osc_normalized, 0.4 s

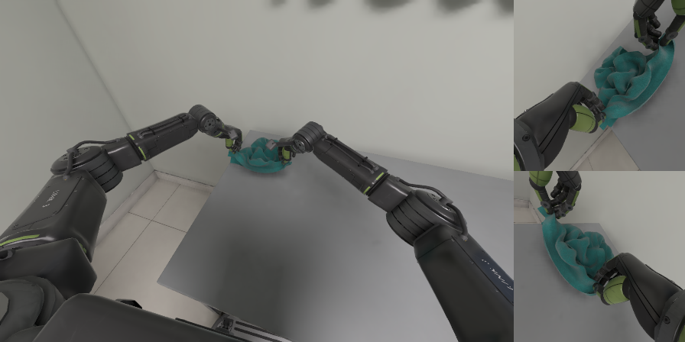R 629 36 826, 3 1 -100, 90 43 3, 0, tips 17 44 121, 22 59 125, 4 59 124, -12 56 121, -28 58 109. L 639 238 832, 2 1 -100, -93 38 -1, 0, tips 16 -44 122, 21 -60 126, 3 -57 125, -13 -51 122, -28 -53 109. Base. Head 13 47. Camera 102 20 1325, 66 15 -73, 23 -97 0

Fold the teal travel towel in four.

[-0.078, -0.123, 0.363, 0.000, -0.081, -0.096, 1.00, 0.005, 0.007, 0.001, 0.000, 0.000, 0.000, 0.000, 0.000, 0.000, 0.000, 0.000, 0.000, 0.000, -0.006, 0.000, -0.079, -0.052, 0.359, -0.007, -0.087, 0.022, 1.00, 0.000, 0.000, 0.000, 0.000, 0.000, 0.000, 0.000, 0.000, 0.000, 0.000, 0.000, 0.000, 0.000, 0.000, 0.000, 0.000, 0.000, 0.000, 0.000, 0.000]
